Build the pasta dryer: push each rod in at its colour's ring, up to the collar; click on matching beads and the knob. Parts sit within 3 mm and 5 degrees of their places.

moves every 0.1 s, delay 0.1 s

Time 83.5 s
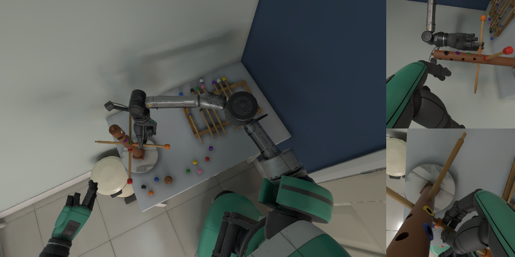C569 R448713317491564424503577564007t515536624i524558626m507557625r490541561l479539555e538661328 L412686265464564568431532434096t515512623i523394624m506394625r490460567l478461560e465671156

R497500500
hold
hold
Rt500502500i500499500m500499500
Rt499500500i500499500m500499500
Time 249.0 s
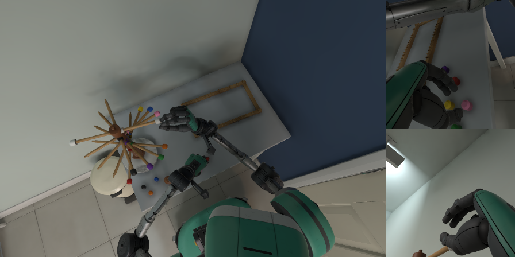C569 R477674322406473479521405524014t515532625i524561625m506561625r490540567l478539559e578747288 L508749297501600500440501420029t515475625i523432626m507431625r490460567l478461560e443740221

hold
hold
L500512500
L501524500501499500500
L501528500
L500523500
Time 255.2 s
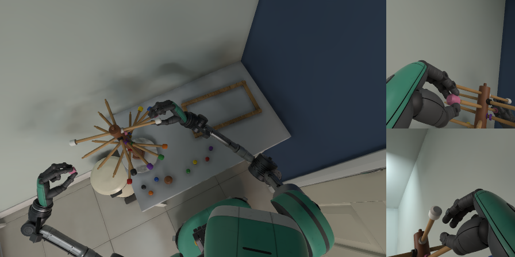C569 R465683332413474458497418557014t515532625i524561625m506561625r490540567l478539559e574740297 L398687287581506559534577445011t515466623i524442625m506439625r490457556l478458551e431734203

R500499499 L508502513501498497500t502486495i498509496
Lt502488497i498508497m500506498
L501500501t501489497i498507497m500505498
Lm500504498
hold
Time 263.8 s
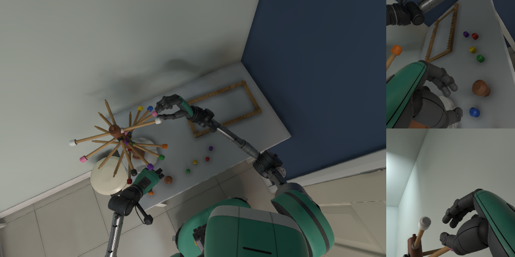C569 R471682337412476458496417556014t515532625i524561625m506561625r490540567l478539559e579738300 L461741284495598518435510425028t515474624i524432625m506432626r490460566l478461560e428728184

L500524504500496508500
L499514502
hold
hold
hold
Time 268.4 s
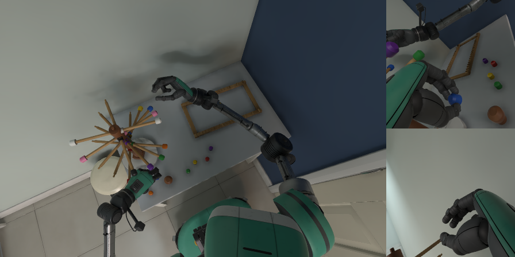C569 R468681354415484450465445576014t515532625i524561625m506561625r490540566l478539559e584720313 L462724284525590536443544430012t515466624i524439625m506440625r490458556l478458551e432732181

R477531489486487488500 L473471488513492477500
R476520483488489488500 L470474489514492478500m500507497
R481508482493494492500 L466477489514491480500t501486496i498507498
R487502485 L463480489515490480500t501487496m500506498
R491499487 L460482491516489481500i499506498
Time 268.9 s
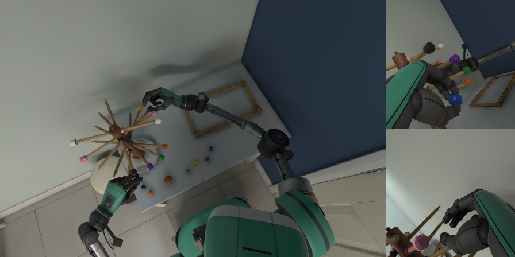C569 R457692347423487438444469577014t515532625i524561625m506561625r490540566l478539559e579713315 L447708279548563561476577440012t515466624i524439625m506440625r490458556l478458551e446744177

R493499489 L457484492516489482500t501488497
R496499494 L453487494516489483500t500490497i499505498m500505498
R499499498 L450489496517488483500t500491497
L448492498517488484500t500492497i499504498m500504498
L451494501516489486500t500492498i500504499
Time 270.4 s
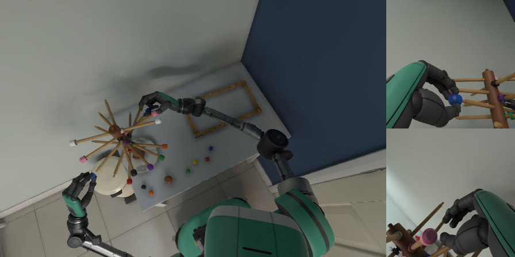C569 R455692344423487438444469577014t515532625i524561625m506561625r490540566l478539559e578714315 L412698281539506592529594482013t515467624i524439625m506440625r490458556l478458551e461756196

L506500507
L506500507e500500499
L506500507
L503500504
hold
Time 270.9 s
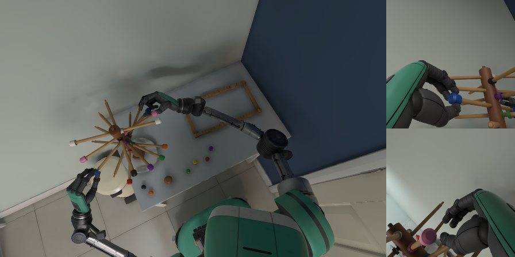C569 R455692344423487437443469576014t515532625i524561625m506561625r490540566l478539559e578714315 L414698285539507592528594481012t515467624i524439625m506441625r490458556l478458551e461756196

Lt501493498m500502500
Lt501494498
Lt501495499i499503499m500501500
Lt500498500i500501500
Lt500501500i500499500m500500499
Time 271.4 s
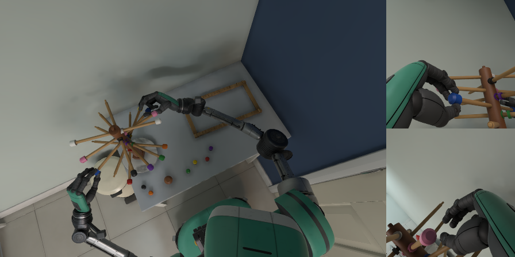C569 R455692344423487437443469576014t515532625i524561625m506561625r490540566l478539559e578714315 L414698285539507592529594481012t515467624i524438625m506441625r490458556l478458551e461756196

Lt500501500i500499500m500499500
Lt500502500i500498500m500498500
Lt500502500i500497500m500497500
Lt500505500i500494500m500493500r500501501l500501501
Lt500509500i500492500m500489500r500503503
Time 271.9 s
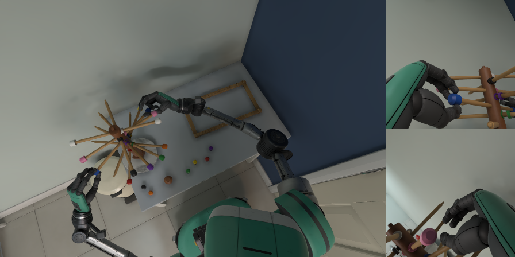C569 R455692344423487437443469576014t515532625i524561625m506561625r490540566l478539559e578714315 L414698285539507592529594481018t515470624i524435626m506438625r490458556l478458551e461756196

Lr500502506l501502505
Ll501501504
Lr500500503
Lr500500502l500500502
Rr500501500 L501499500501501499500r500500502
R499497500502500499500 L505498501505502496500r500500502l500500502
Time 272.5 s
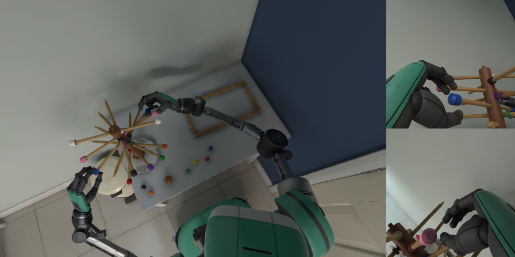C569 R455692344423487437443469576014t515532625i524561625m506561625r490540566l478539559e578714315 L414698285539507592529594481035t514478624i524428626m506428625r490460563l479460556e461756196

R499495500503499498500 L509497502510504493500r500500502l500500502
R500496501 L511496502512505492500r500500502e516505513
R500499501501500499500 L511495502513505492500l500500501e513503509
Rr500499500 L511496502513505491500l501500501e515503511
L510496502512505492500
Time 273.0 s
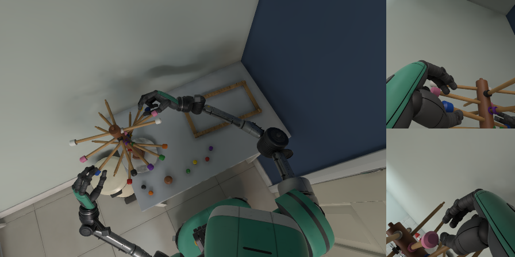C569 R454691344423491437442468575014t515532625i524561625m506561625r490541566l478539559e578712316 L419696286544487589538592494035t514478624i524428626m506428625r490460566l478460559e468758201

R499500497 L509498504507504495500
R497500495 L506499507
R496500494 L505499507
R494500491 L506500509500500500500
R493501489r500500503 L508500511
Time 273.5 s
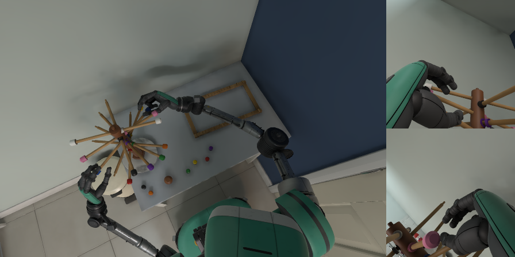C569 R454691344423491437443468575014t515532625i524561625m506561625r490540564l478539559e578712316 L422694288547474584546589503035t514478624i524428626m506428625r490460564l479460559e473759206

R491501488 L509501513r500500503
R491501487r500499505 L508501512
Rr500499506 Lr500500504
R493501489r500499507 L505501506r500501505
R495500492r500499508 L503501502r500501506
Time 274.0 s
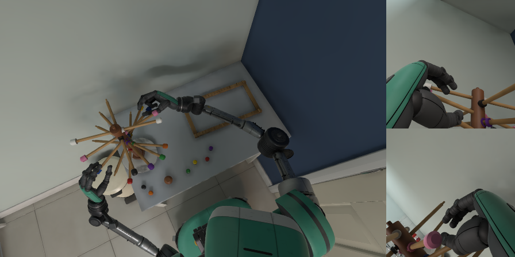C569 R454691344422493438443467576014t515532625i524561625m506561625r490541561l478539559e578711316 L423694289545474585545589503035t514478624i524428626m506428625r490458561l479460559e473759206

R497500494r500499508 L502501500r500502506
R498500495 L501500499r500502506
R498499496r500499506 L501500499r500502506
R498499496 L501499500r500502506
R498499496 L501499500r500502506
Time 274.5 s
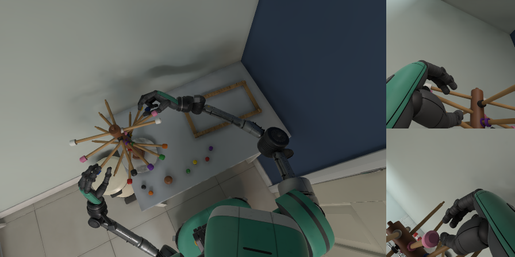C569 R454691344423492437442467575014t515532625i524561625m506561625r490540567l478539559e578711316 L422694287546474585545589503035t514478624i524428626m506428625r490460566l479460559e473759206

R498500497 L501499501
R499499497r499500502 L501500501
R499499498 L500500500
R501499501 L497499495r499501503
R505499506r500500501 L493499490
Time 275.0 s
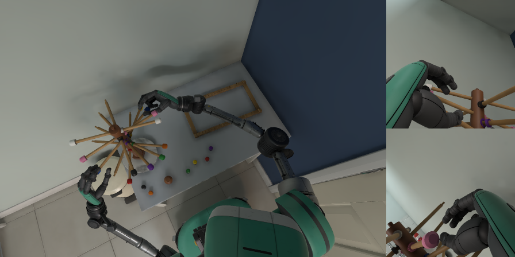C569 R454691344423491437442467575014t515532625i524561625m506561625r490539568l478539559e578711316 L422694287547474584546589503035t514478624i524428626m506428625r490462570l479460559e473759206

R510499514r500501498 L487499481r500499498
R513500519r501501497 L484500475r501499496
R510500514 L488500482
L495500493
Rr500500499 Lr500499499
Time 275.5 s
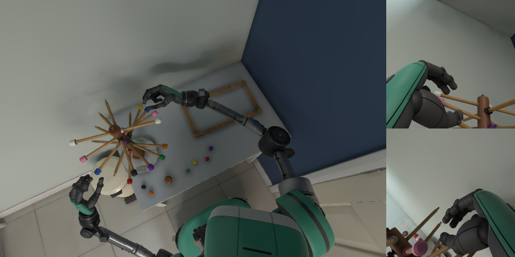C569 R459691350423491437442468575014t515532625i524561625m506561625r490540567l478539559e579710316 L416694278547474584546589503035t514478624i524428626m506428625r490461568l479460559e470759202

hold
hold
Lr500499499
Re498505498
Re497510497
Re495513495
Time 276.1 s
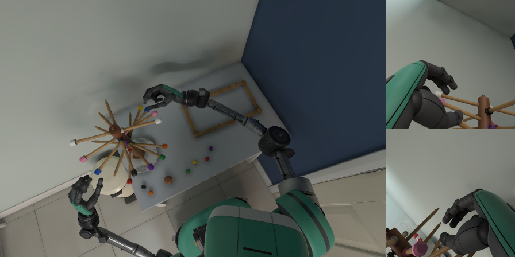C569 R459691350423491437442467575014t515532625i524561625m506561625r490540566l478539559e578710316 L416694278547473584546589503035t514478624i524428626m506428625r490460567l479460559e470759202

Re494514494
R500500499e493514493
Re493514493
Re492514493
R500500500
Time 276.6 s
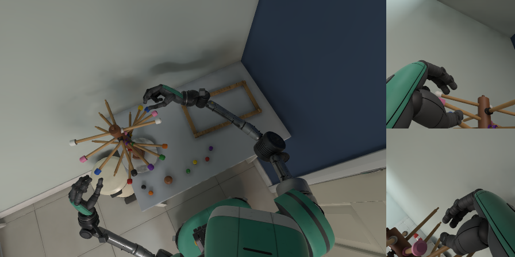C569 R459691350423491437442467575014t515532625i524561625m506561625r490540566l478539559e576717313 L416694278547473584546589503035t514478624i524428626m506428625r490460567l479460559e470758202

Re496505497
hold
hold
R500499500
Re503495504
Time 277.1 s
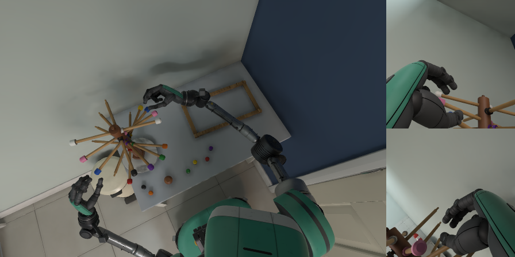C569 R459691350423491437442467575014t515532625i524561625m506561625r490540566l478539559e574720311 L416694278547473584546589503035t514478624i524428626m506428625r490460567l479460559e470758202

Re507488508
Re509484509
Re508482509
R501499500e507481508
Re506480508
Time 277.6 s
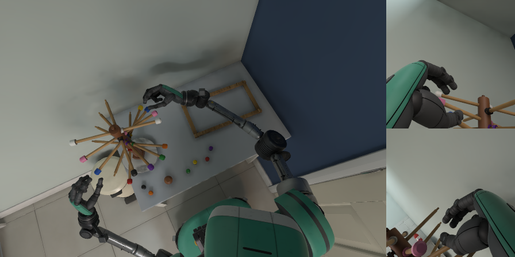C569 R459691350423491437442467575014t515532625i524561625m506561625r490540566l478539559e577714315 L416694278547473584546589503035t514478624i524428626m506428625r490460567l479460559e470759202

Re505480507
Re504480507
Re503479506
Re501479505
R500498500500500501500e500478504
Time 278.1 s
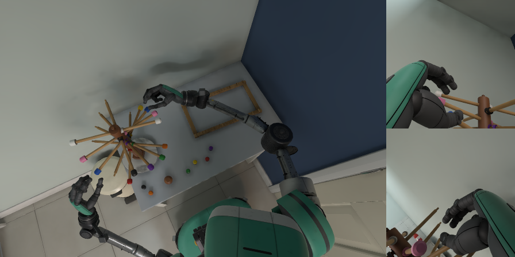C569 R459691350423491437442468575014t515532625i524561625m506561625r490540566l478539559e580704318 L416694278547474584546589503035t514478624i524428626m506428625r490460567l479460559e470759202

Re499478503
R500499500e497478503
Re496476501
Re495476500
Re496482500
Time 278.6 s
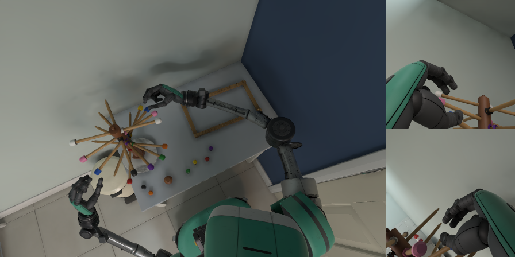C569 R459691350423491437442467575014t515532625i524561625m506561625r490540566l478539559e579692320 L416694278547474584546589503035t514478624i524428626m506428625r490460567l479460559e470759202

R500500500
hold
hold
hold
R519499502503503493500t500503500i500497500m500498500 Lt501497500i500504500m500502500
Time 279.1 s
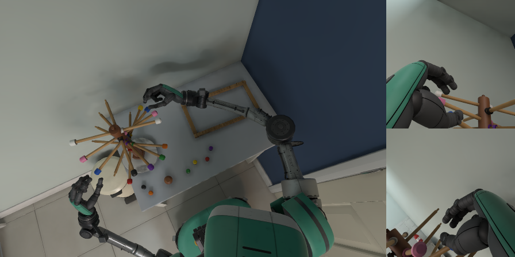C569 R459691350423491437442467575014t515532625i524561625m506561625r490540566l478539559e577688320 L416694278547474584546589503035t514478624i524428626m506428625r490460567l479460559e470759202

R537502505505505486500t500504499i500498500m500499500 Lt501491500i500509500m500508500
R544511504506506484500t500505498i500498499m500498499r500500497l501500498 Lt500488500i500513500m500511500
R538525499506505485500t500501500i500499500m500499500r499500500l501500500 Lt500490500i499506500m500511500
R529534496505505487500t500502500i500498500m500499500r500500499l500500499 Lt500496500i499505500m500505500
R522535495504504489500t500502500i500498500m500499500r500501498l500500499e523498496 Lt500498499i499504499m500501499
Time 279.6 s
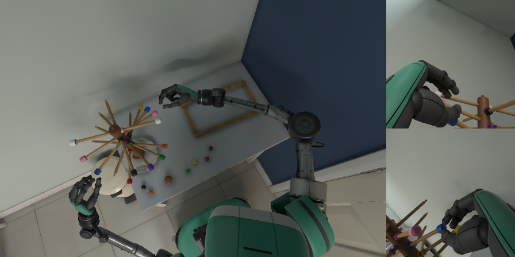C569 R474697352418511443442474577007t515537623i524559625m506559625r490540565l479539558e596680319 L416694278547474584545589503014t515467625i524439626m506439625r490460567l479460559e470759202

R513523496t500499500i500501500m500499500r500500501l500500501e510498498 Lt501487495i499509497m500505497r500500498l500500498
R505508498501500498500i500501500e503499499 Lt500497499i500502499m500502499r500500499l500501500
Lt501491497i500504499m500505499r500500498l500500499
Lt502486494i499507497m500507497r500500497l500500498
Lt502482492i498509496m500509496
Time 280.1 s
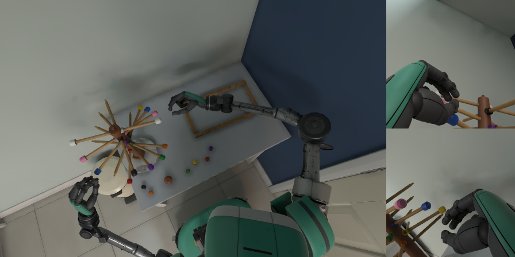C569 R480707350418522447443477579007t515536624i524558625m506558625r490540566l479539559e603680318 L416694278547473584546589503000t516459622i523445624m506444623r491460565l479461559e470759202

Lt499509504i501495502m500495503r500500502l500500502
R500498499 L500498499r500500502l500500502
R500494499e501498499 L500494499e502495503
R500489499e501495497 L501489499501500500500r499500501l500500501e504490508
R501484499e500490496 L501484499e506483509
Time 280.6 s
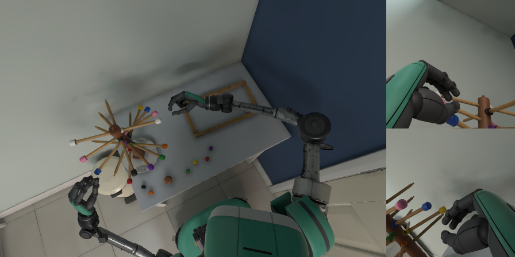C569 R480707350418522447443477579007t515536624i524558625m506558625r490540566l479539559e603679318 L416694278547474584546589502005t515462624i524443625m506442625r491460565l479461559e470758203

R501482499501500500500e499486495 L501482499r500500501e506479508
R501477500e499482494 L501477499e505475507
R500475499e498480494 L500475499e504474507
R500473499e498479494 L499473499e502473506
R500475499e498479494 L500475500e502474505
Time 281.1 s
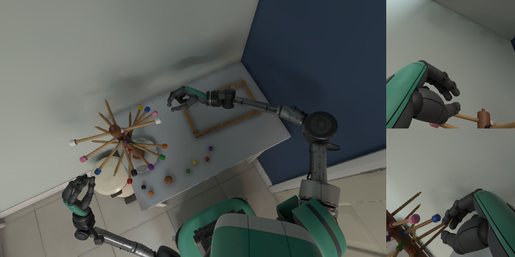C569 R481697350418522447443476578007t515536624i524558625m506558625r490540566l479539559e603671315 L416683277547473584546589504008t515464625i524442626m506441625r490460566l479461560e473747207

R500480500e497481495 L500479500e503475503
R500482500e497481495 L500481500e503476502
R500480501e497481495 L500480500e502476502
R500480500e497481495 L500480500e502476501
R500479500e497481495 L500480500e502475501
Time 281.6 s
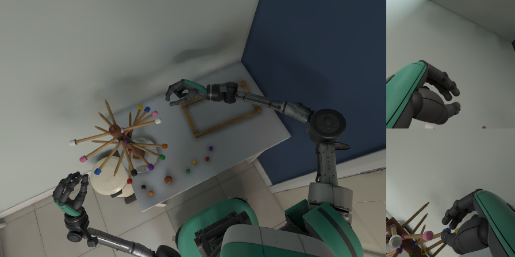C569 R480683350418522447443476578007t515536624i524558625m506558625r490540566l479539559e601660313 L416670277547473584546589503008t515464625i524442626m506441625r490460566l479461560e474734209

R500478499e497480495 L500479500e502475501
R500479500e497480496 L500479499e502475501
R500480500e497481496 L500479499e501475501
R500480500e497481496 L500479500e501475501
R500479500e498480496 L500478501e501475502
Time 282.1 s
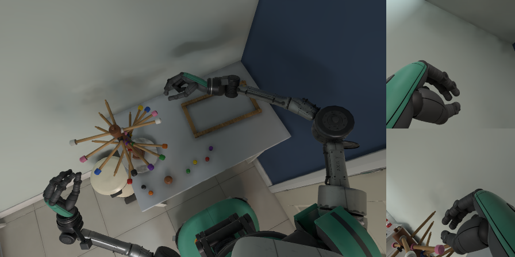C569 R480672350418522447443476578007t515536624i524558625m506558625r490540566l479539559e600650310 L416659277547473584546589503008t515464625i524442626m506441625r490460566l479461560e475720210

R500479500e497481496 L500480500e501476501
R500479500e498481497 L500479500e501476501
R500481500e498481497 L500480500e501476501
R500480500e498481497 L500480500e501476501
R500480500e498481497 L500480500e501476501
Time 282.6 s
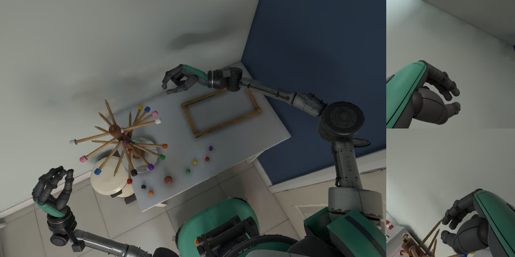C569 R480661350418522447443476578007t515536624i524558625m506558625r490540566l479539559e599640308 L416648277547473584546589503008t515464625i524442626m506441625r490460566l479461560e476707210

R500480500e498481497 L500479500e501476501
R500479500e498480498 L500478500e501476502
R500480500499500499500e498481498 L499480500e501477502
R500480500e499482498 L499481500e501477501
R500480500e499482498 L500480500e501477501
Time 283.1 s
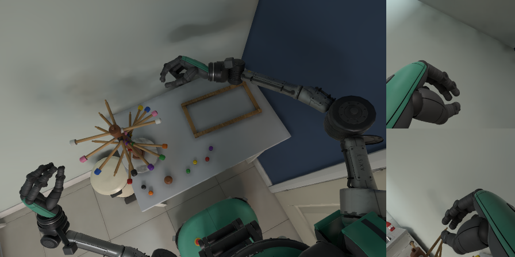C569 R480650350418522447443476579007t515536624i524558625m506558625r490540566l479539559e598629307 L416637278547473584546589503008t515464625i524442626m506441625r490460566l479461560e476695211

R500480500e499482498 L500479500e502477502
R500482500e499483499 L500481500499500500500e502478502
R500483500e499484499 L500483500e502478501
R500486500e499486499 L500485500e502478501
R500490500e499491499 L500489500e502484501
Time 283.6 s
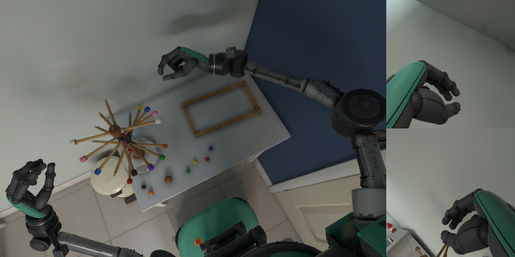C569 R480640350418522447443477579007t515536624i524558625m506558625r490540566l479539559e597620306 L416627278547473584546589503008t515464625i524442626m506441625r490460566l479461560e477683212

R500494500 L500495500e502492502
hold
L500499501
hold
hold
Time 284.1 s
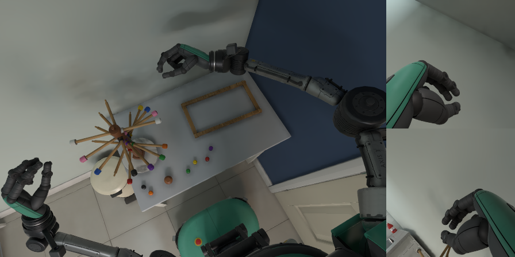C569 R480638350418522447443477579007t515536624i524558625m506558625r490540566l479539559e597618306 L416624278547473584546589502008t515464625i524442626m506441625r490460566l479461560e478679212

hold
B500501499
B500506495
B499513489
B499521483
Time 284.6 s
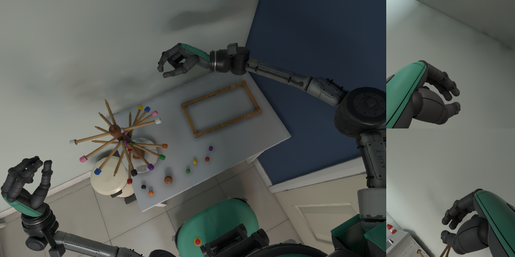C569 R481638351418522448444477579007t515536624i524558625m506558625r490540566l479539559e597618305 L416624279548474584545589502008t515464625i524442626m506441625r490460566l479461560e477679213

B499528477
B500535472
B499540467
B499545463
B500549459
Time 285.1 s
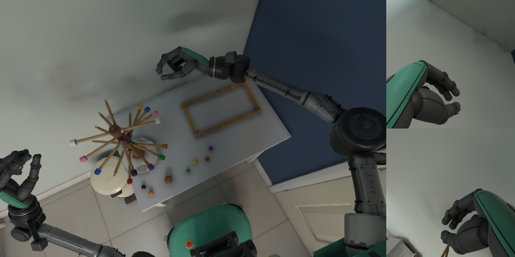C569 R479637348413522456452477584007t515536624i524558625m506558625r490540566l479539559e592618293 L408624283556473579546589498008t515464625i524442626m506441625r490460566l479461560e464679211

B500553456
B500556454
B500557452
B500558452
B499557452
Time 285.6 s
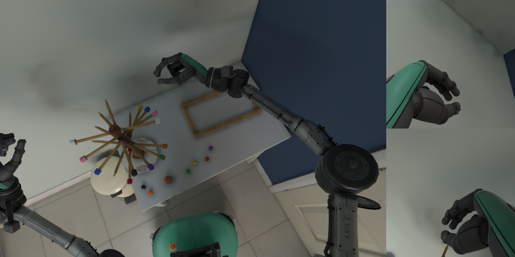C569 R478637345407522471466477591007t515536624i524558625m506558625r490540566l479539559e580618273 L396624293568473568545589490008t515464625i524442626m506441625r490460566l479461560e440679213

B499556454
B500554455
B500551458
B500546461
B499541466
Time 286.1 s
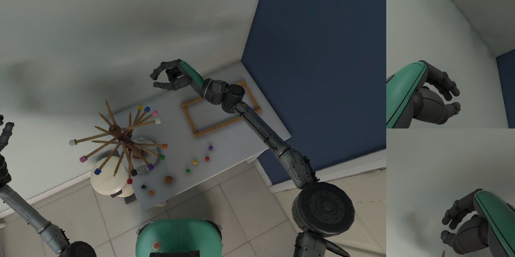C569 R475637342403522487482477596007t515536624i524558625m506558625r490540566l479539559e564618254 L386624304579473556543589483008t515464625i524442626m506441625r490460566l479461560e417679218

B499536471
B499530476
B500522481
B500515487
B500508493
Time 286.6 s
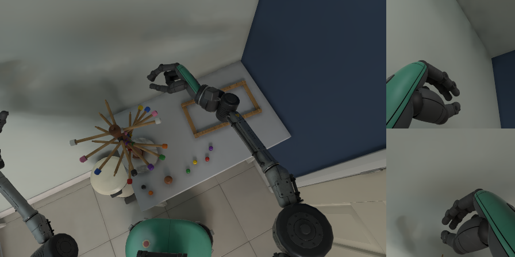C569 R474637341403522496491477597007t515536624i524558625m506558625r490540566l479539559e553618244 L381624311583473548541589479008t515464625i524442626m506441625r490460566l479461560e403679224

hold
hold
hold
hold
hold
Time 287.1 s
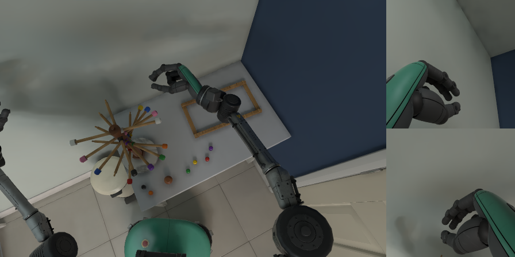C569 R475637341402522497492477597007t515536624i524558625m506558625r490540566l479539559e552618243 L383624312584474548540589479008t515464625i524442626m506441625r490460566l479461560e401679224

hold
hold
hold
hold
Re501506499
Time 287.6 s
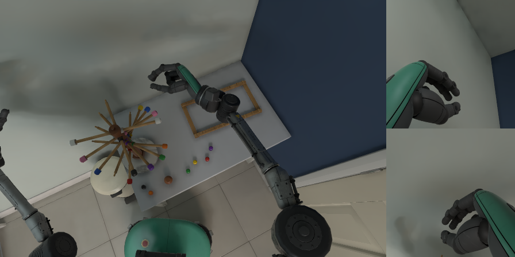C569 R474637341402522497492477597007t515536624i524558625m506558625r490540566l479539559e552618243 L382624312584473548540589479008t515464625i524442626m506441625r490460566l479461560e401679224

Re502512497
Re502515497
R500500500e501517497
Re500520497
Re499519497
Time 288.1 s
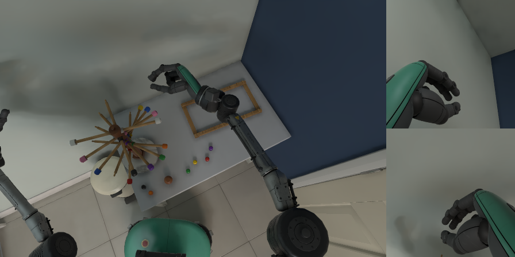C569 R474638341402522497492477597007t515536624i524558625m506558625r490540566l479539559e552623242 L382624312584473548540589479008t515464625i524442626m506441625r490460566l479461560e401679224

Re498518497
Re497518497
Re496519497
R500501500e495517498
Re497510499
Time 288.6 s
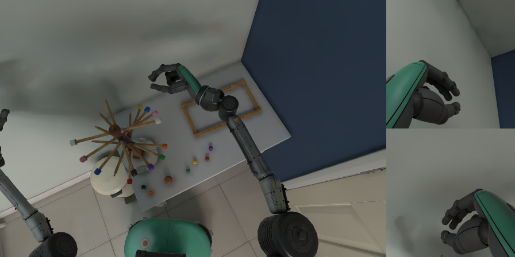C569 R474637341402522497492476597007t515536624i524558625m506558625r490540566l479539559e551633240 L382624312584473548540589479008t515464625i524442626m506441625r490460566l479461560e401679224

hold
hold
hold
hold
R480499492507507496500 L522499506497503497500e501504490
R461500484514515492500e513499491 L544498511493507495500e500508482
